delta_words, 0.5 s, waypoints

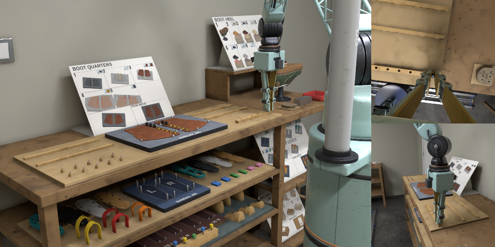R 355 428 1874, 0 100 0, 72 0 70, 11. Camera 477, -1 26 97, 100 2 0

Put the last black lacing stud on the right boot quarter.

R left 7 up 27 near 3 tipaway 0 close 4
